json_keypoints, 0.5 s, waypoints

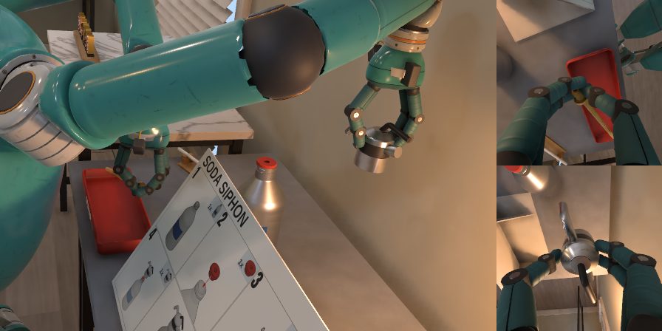R 459 -485 336, -1 -1 -100, 89 -46 0, 42, tips 0 -30 145, 12 28 146, -12 29 146. L 263 -148 129, -2 -5 -100, -71 70 -2, 0, tips 0 10 145, 12 1 143, -12 -12 148. Base. Camera -243 -840 646, 67 58 -46, 70 -70 15
{"right": {"points": [459.3, -483.6, 455.7, 431.1, -471.0, 335.7, 486.1, -499.1, 335.8], "thumb": [0.0, -30.2, 144.9], "index": [11.5, 28.1, 146.1], "middle": [-11.5, 29.2, 146.4]}, "left": {"points": [265.6, -141.8, 248.6, 255.8, -140.7, 128.6, 270.1, -154.8, 129.0], "thumb": [0.0, 9.8, 144.8], "index": [11.5, 1.2, 142.6], "middle": [-11.5, -12.4, 147.5]}, "base": [0.0, 0.0, 0.000]}

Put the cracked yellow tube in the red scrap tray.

{"right": {"points": [459.1, -483.6, 456.1, 437.4, -474.2, 336.1, 479.4, -495.7, 336.1], "thumb": [0.0, -2.8, 135.0], "index": [11.5, 6.5, 139.2], "middle": [-11.5, 6.0, 139.1]}, "left": {"points": [242.0, -141.3, 195.4, 238.1, -109.4, 79.3, 251.4, -124.1, 76.6], "thumb": [0.0, -2.6, 139.4], "index": [11.5, 4.4, 141.5], "middle": [-11.5, 8.4, 137.6]}}
